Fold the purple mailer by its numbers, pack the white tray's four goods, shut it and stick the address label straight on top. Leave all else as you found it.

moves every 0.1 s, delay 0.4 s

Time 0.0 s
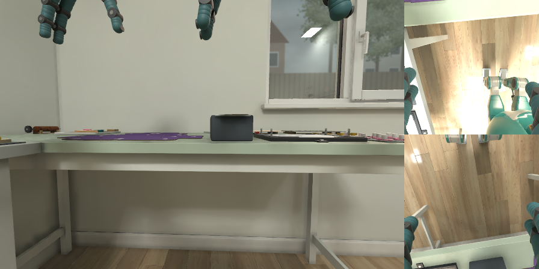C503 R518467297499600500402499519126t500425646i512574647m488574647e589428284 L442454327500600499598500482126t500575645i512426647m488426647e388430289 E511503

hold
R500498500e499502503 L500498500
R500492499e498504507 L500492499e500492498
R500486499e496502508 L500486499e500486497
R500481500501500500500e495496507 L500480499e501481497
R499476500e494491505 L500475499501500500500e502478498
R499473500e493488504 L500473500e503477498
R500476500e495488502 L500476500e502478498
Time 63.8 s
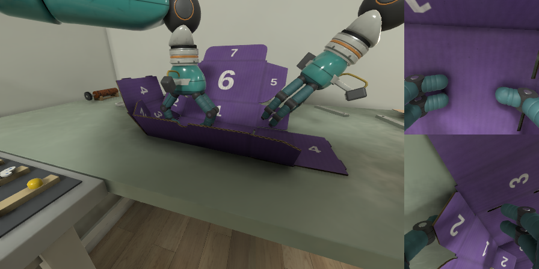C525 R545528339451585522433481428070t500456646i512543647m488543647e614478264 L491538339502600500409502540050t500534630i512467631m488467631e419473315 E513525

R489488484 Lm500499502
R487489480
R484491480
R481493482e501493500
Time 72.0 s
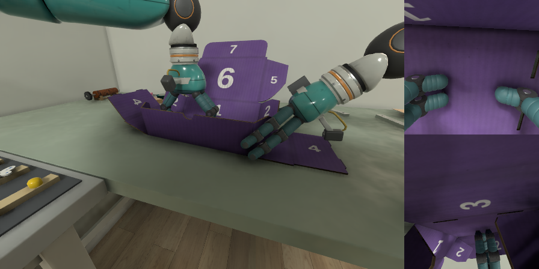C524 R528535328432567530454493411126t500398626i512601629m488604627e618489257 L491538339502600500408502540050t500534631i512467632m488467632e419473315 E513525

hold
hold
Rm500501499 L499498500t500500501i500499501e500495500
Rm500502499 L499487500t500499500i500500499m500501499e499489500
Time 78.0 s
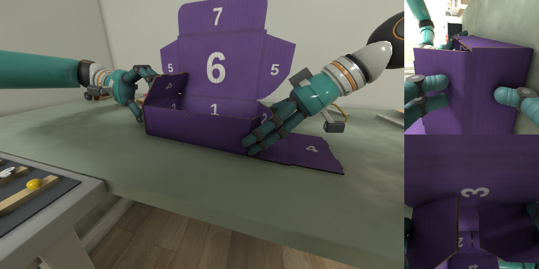C525 R528532327431567528463500407126t500420643i512574646m488586640e618488256 L473522343589525462477597510048t500533630i512468631m488468631e394497296 E513525

Rt500502501i500500499m500496502
L502500499501500502500
L503499499502500506500m500499500
L504499499504500510500t500500501
L505499499505500512500
R498501500500500500500 L505499499506500514500t500500501
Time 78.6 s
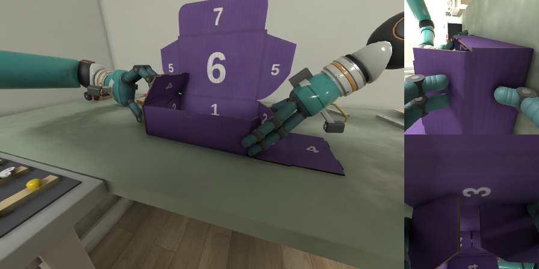C525 R528532327431567527463500407126t500421643i512574646m488586640e618488256 L473522343589525461477597510048t500533630i512468631m488469630e394497296 E513525

L506499499507501516500
Ri500501500 L506500499508501516500t500499501
L506500498507500516500i500499502m500500501
L506500498507500517500
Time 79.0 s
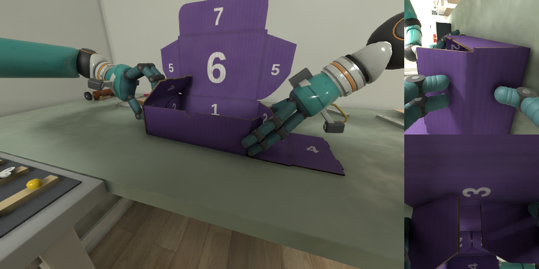C525 R528532327431567528463500407126t500420643i512574646m488586640e618488256 L474522342585538463465592515048t500534630i512468630m488468630e392492297 E513525

L506501498507501517500
L505502499508500516500t500498500e504482507
L504503499508500516500e504481507
Re500497502 L503503499507500516500e507486508
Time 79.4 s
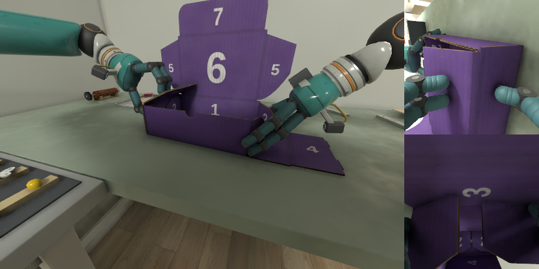C525 R528532327431567528463500407126t500420643i512575645m488586640e618488256 L475522342573561468445579525049t500534632i512468630m488468630e392484299 E513525

L503504498507500516500
L503504499508500517500
R499501500 L503505499507500517500
L503506499507500516500
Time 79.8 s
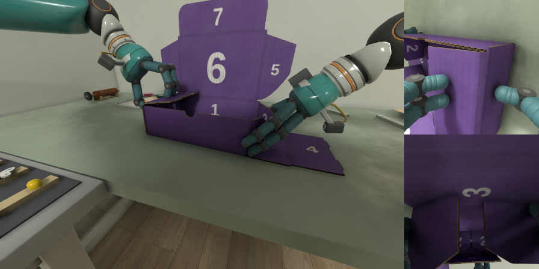C525 R528532327431567528463500407126t500420643i512576645m488586640e618488256 L476523342555580475427560533049t500534632i512468631m488468631e393477302 E513525

L502507499507500516500
L501507499507500516500
L501507500507500515500
L501506500506500513500i500501500
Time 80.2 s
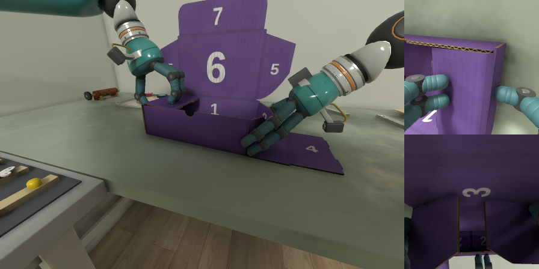C525 R527531327431567528463501407126t500420643i512576645m488586640e618487256 L477525341534593484415537538049t500533632i512468631m488468631e398472306 E513525

L501505500505500510500
L500504500503500506500
L500503500501500503500
L500502500500500502500
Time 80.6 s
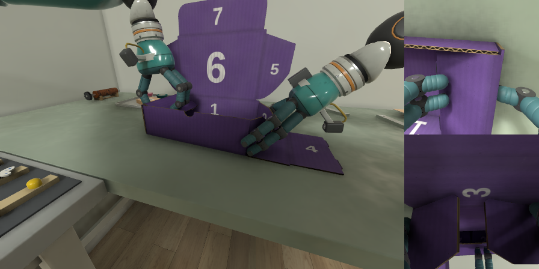C525 R527531327431567528463500407126t500420643i512576645m488586640e618487256 L477527341511599495410512541048t500533632i512468631m488468631e405470310 E513525

hold
Lt500500501
Li500500499
Li500499500m500504500
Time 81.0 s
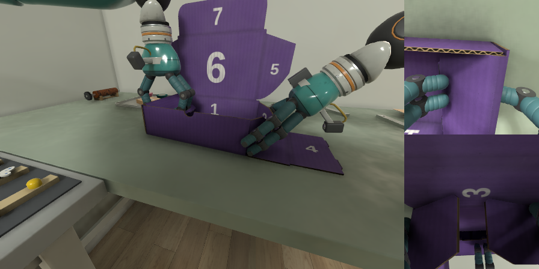C525 R527531327431567528463500407126t500420643i512576645m488586640e618487256 L477529341501600500409501541048t500533632i512468631m488468631e408470312 E513525

Lt500500499i500501500m500501500
L499501500t500496497i500503499m500503499
Lm500502499
L499501501
L499501501i500502500m500502499
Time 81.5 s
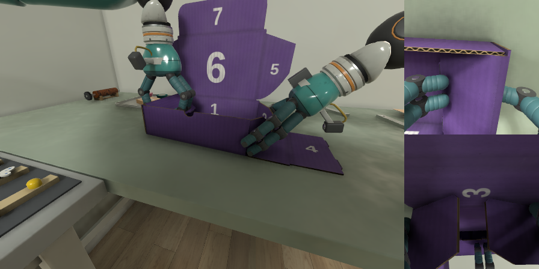C525 R527531327431567528463500407126t500420643i512576645m488586640e618487256 L477529341500600500409500541049t500534633i512468630m488468631e409470312 E513525

Lt500497498i500503500m500503499
L499501500t500497499
L499501501m500502500
L499501501t500497499
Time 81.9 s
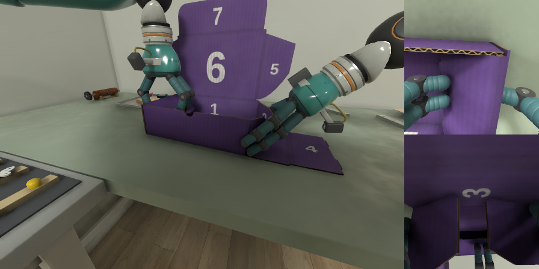C525 R527531327431567528463500407126t500420643i512576645m488586640e618487256 L477529342500600500409500541046t500532631i512470630m488469630e409470312 E513525

L499501501t500496499i500505499m500503500
L498501500
L498501500m500503500
L498501501t500497500m500503500
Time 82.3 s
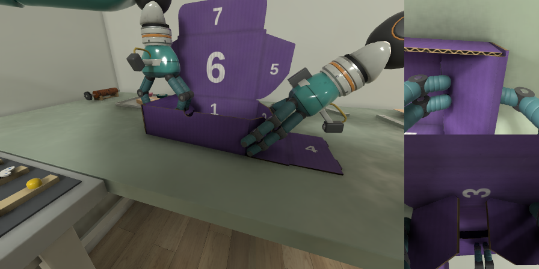C525 R527531327431567528463500407126t500420643i512576645m488586640e618487256 L476529342500600500409500541043t500531630i512471630m488471630e408470311 E513525

L498502501i500503500
L498502501i500503500
L498502501t500496499i500504499m500503499
Lt500496499i500504499m500504499
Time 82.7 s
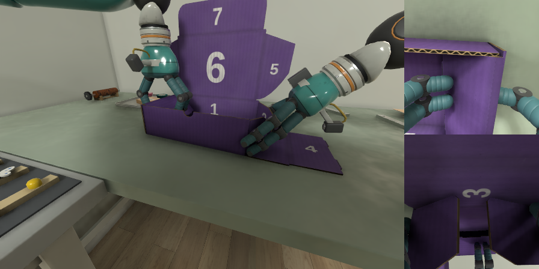C525 R527531327431567528463500407126t500420643i512576645m488586640e618487256 L476529342500600500409500541039t500529629i512473630m488473630e408470311 E513525

L499501501t500496499i500505499
L499501501t500496499i500505499m500504499
Lt500495499i500505498m500504499
L499501500t500495499i500506498m500505499
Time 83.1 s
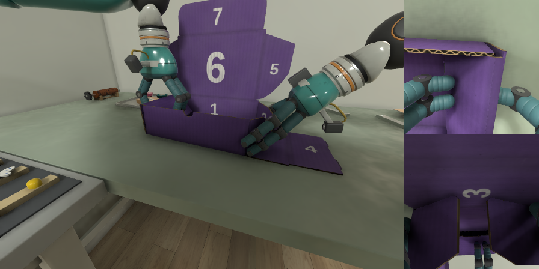C525 R527532327431567528463500407126t500420643i512576645m488586640e618487256 L475530342500600500409500541035t500527629i512475630m488475630e407470311 E513525

Lt500495499i500506498m500505499
Lt500494499i500506499m500505499
Lt500494499i500506499m500505499
Lt500493499i500506499m500505499
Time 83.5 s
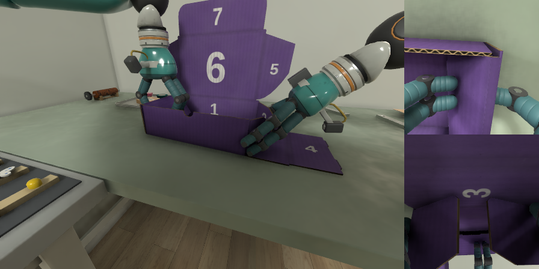C525 R527532327431567528463500407126t500420643i512576645m488586640e618487256 L474530343500600500409500541029t500524629i512478629m488478629e407470311 E513525

Lt500493498i500506498m500505498
Lt500492498i500507498m500505499
Lt500492498i500507498m500505499
Lt500491498i500507498m500505499
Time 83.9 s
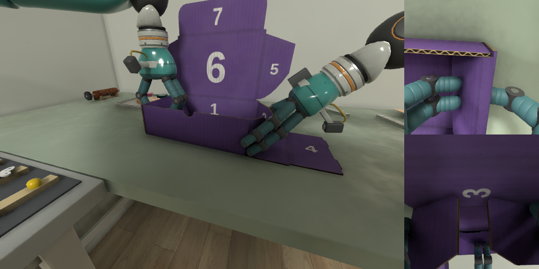C525 R527532327431567528463500407126t500420643i512576645m488586640e618487256 L474530343500600500409500541022t500521629i512482628m488482629e407470311 E513525

Lt500491497i500507497m500506498
Rt500502501m500497502 Lt500490497i500508497
R505497498t500501500m500499500 L500502501502501499500t500489496i500509496m500507497
R512492495t500499500i500501500m500500499 L497503503505501498500t500488495m500508496
